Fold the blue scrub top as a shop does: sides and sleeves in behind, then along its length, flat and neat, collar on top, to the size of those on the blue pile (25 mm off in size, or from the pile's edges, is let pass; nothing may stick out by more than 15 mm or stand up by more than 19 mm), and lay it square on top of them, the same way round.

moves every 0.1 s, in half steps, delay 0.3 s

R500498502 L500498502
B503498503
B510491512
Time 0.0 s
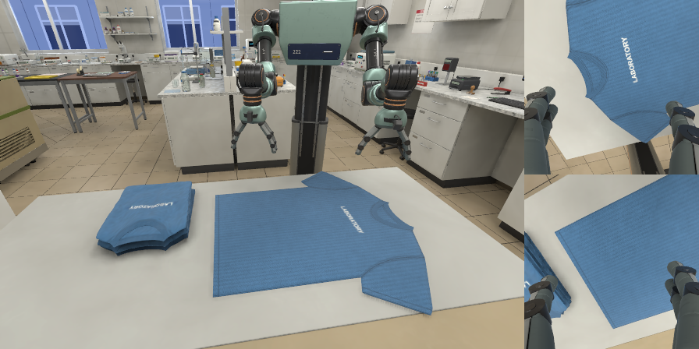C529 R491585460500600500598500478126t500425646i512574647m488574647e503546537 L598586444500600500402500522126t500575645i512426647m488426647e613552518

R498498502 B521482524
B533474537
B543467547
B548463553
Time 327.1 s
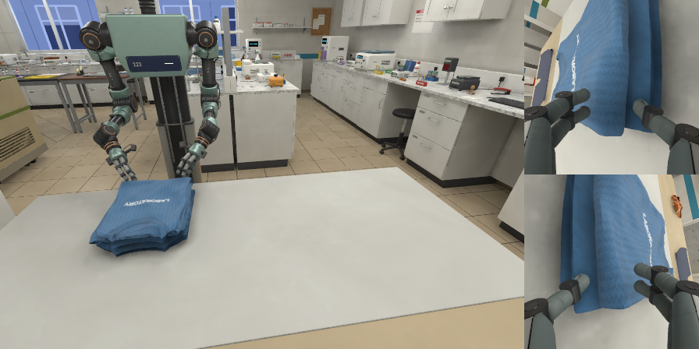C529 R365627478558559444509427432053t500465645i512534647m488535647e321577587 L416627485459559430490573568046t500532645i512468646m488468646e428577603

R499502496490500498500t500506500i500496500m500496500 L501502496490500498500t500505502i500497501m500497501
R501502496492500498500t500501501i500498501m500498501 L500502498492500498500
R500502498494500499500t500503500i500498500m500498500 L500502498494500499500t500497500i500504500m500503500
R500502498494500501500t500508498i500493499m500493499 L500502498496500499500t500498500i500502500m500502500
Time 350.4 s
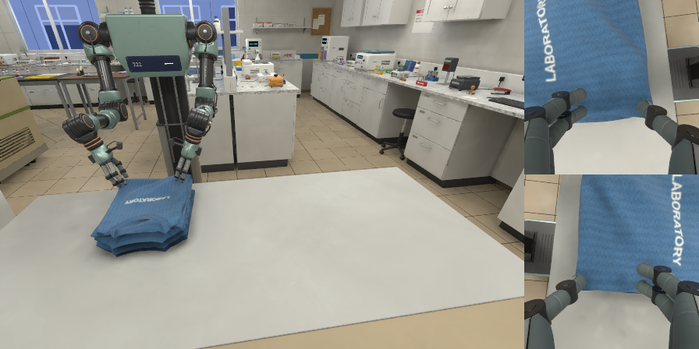C529 R363621467538592504527493404060t500461645i512538647m488538647e328575544 L419621475463592493500507600060t500540646i512462647m488462647e431575558

R500526502 L499526504
R500526502 L499526504
R500526502 L500526502
R500520502 L500522502
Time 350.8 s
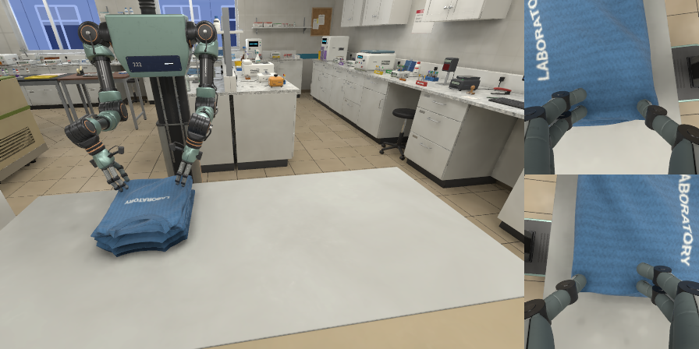C529 R363626467538592504527493404060t500461645i512538647m488538647e328575544 L419626475462592494500507600060t500540646i512462647m488462647e431575558

R500516502 L502516502
R500512502 L502512502m500499500
hold
hold
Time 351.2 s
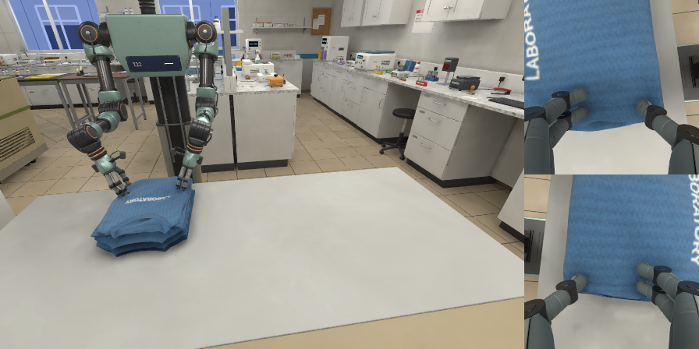C529 R363631467538592504527493404060t500461645i512538647m488538646e328575544 L419631475462592493500507600060t500539646i512462647m488463647e432575558

hold
R500502502500498498500t500500501 L502502502500500500500
R500492502501498496500 L500492502499500504500m500499501
R504480503501500494500 L498480502498502508500
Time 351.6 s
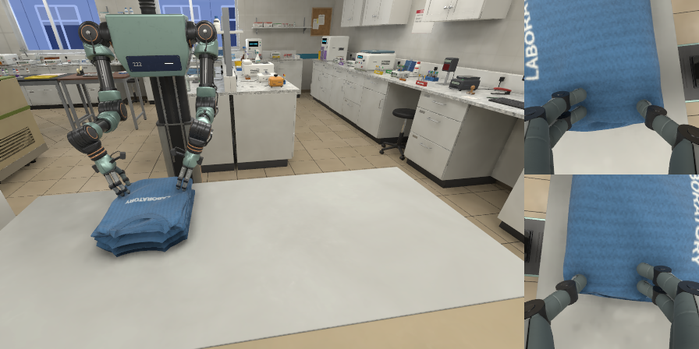C529 R363631467538592504527493404060t500461645i512538647m488538646e328575543 L419631475462592493500507600060t500539645i512462647m488462646e432575558

R507468505502500492500 L493468503498502510500
R511462506500498488500 L489462504498502510500
R515462509500498488500 L483462505498500512500
R518470510502500488500 L477470504498500512500
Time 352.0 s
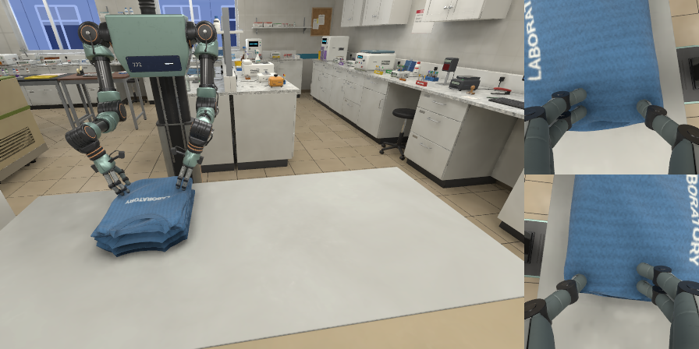C529 R363630467540591505528493404060t500461646i512538647m488538646e327575543 L419629475460591493500507600060t500539646i512462647m488462647e433575558

R525476509502500488500 L473476503498500512500
R529482508502498488500 L469484500500502512500
R531488508500498490500 L467488500500502512500
R527494509500500492500 L471492500
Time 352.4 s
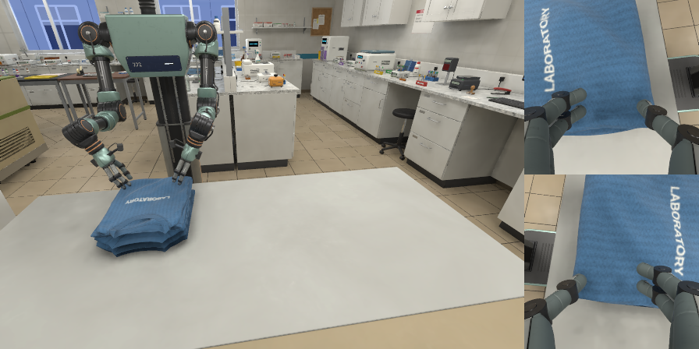C529 R366623469547588506528492404060t500461646i512538647m488538647e326576544 L416623475453588492500509600061t500539646i512462647m488461647e433575559

R518496510501500494500 L479496504499500506500
R511496506 L487498504
hold
hold
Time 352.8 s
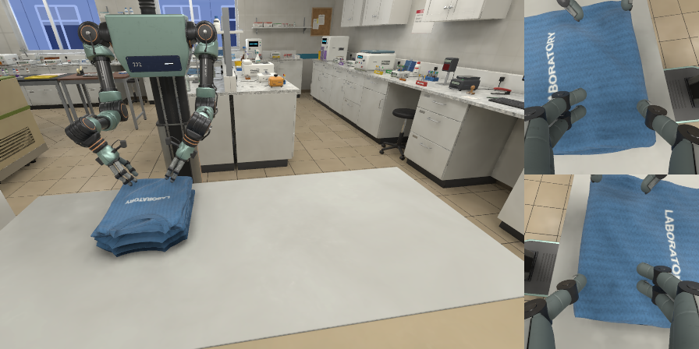C529 R372620470553585507528490404060t500461646i512538647m488538647e328576545 L410620475447584492500509600061t500539646i512462647m488461647e431575559

hold
R500502502 L498500502
R499504504 L496502501500500502500
R497508504 L491508502
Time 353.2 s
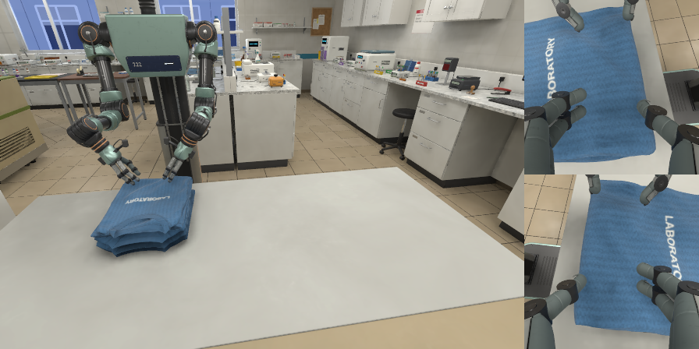C529 R373620470554584507528491404060t500461646i512538647m488538647e329575545 L408620475446583492500509600061t500539646i512462647m488461647e430575559

R497512504 L489512502499500504500
R498516502 L489516502
R498520502 L492520500499500504500
R498522502 L492524500499500504500
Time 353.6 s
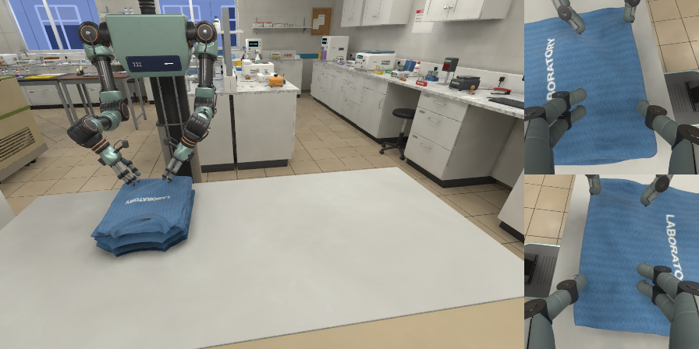C529 R373621471554584507528491404060t500461646i512538647m488538647e329576545 L407621475445583492500509600061t500539646i512462647m488461647e430575559

R500526502 L494526501499500504500
R500528502 L496528501499502504500
R500530502 L498530502499502504500
R500524502 L500524502497500504500
